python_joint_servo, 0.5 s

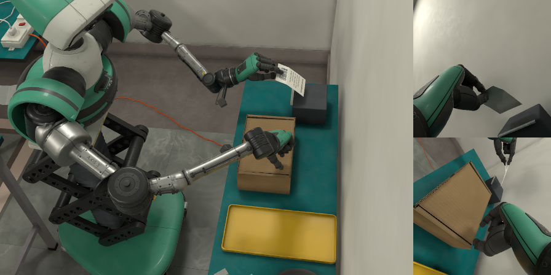R joints 82 34 -72 73 97 -58 -68, 638 -89 128, 33 0 -94, -1 100 0, 17, tips 15 25 124, 15 70 125, 7 44 74, -10 40 66, -21 39 59. L joints 30 49 -51 108 -70 -60 107, 606 232 170, 93 19 -30, -31 0 -95, 0, tips 16 -42 124, 17 -53 125, 6 -45 63, -10 -43 55, -22 -42 50. Torso joints 212. Base. Camera 682 -970 1236, -18 64 -75, 98 17 -9
right.servo_j([1.431, 0.597, -1.261, 1.266, 1.699, -1.017, -1.180])
right.gripper.move(0.017)
right.move_thumb(0.015, 0.025, 0.124)
right.move_index(0.015, 0.070, 0.125)
right.move_middle(0.007, 0.044, 0.074)
right.move_ring(-0.010, 0.040, 0.066)
right.move_little(-0.021, 0.039, 0.059)
left.servo_j([0.531, 0.863, -0.887, 1.884, -1.220, -1.051, 1.867])
left.gripper.move(0.000)
left.move_thumb(0.016, -0.042, 0.124)
left.move_index(0.017, -0.053, 0.125)
left.move_middle(0.006, -0.045, 0.063)
left.move_ring(-0.010, -0.043, 0.055)
left.move_little(-0.022, -0.042, 0.050)
torso.move(0.212)
base.move(0.000, 0.000, 0.000)

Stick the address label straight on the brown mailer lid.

right.servo_j([1.434, 0.598, -1.260, 1.269, 1.699, -1.018, -1.178])
right.move_index(0.015, 0.069, 0.125)
right.move_middle(0.006, 0.043, 0.074)
left.servo_j([0.534, 0.653, -0.989, 1.917, -1.307, -1.186, 1.716])
left.move_thumb(0.016, -0.050, 0.121)
left.move_index(0.018, -0.043, 0.122)
left.move_ring(-0.010, -0.044, 0.055)
left.move_little(-0.021, -0.041, 0.051)
torso.move(0.211)
